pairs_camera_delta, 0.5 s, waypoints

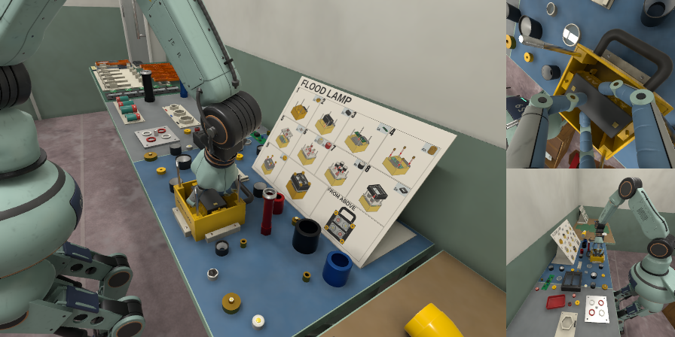R -105 58 646, -28 54 79, 45 80 -39, 32, tips 0 -15 140, 28 6 144, -29 5 144. Base. Camera 459, 5 -84 -53

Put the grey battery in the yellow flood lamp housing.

position x=+0 y=-3 z=-1 grip=+25 thumb thumb_x=+0 thumb_y=-23 thumb_z=+7 index index_x=+7 index_y=+9 index_z=+2 middle middle_x=-7 middle_y=+9 middle_z=+2 | base forward=+0 left=+0 turn_left=+0.0
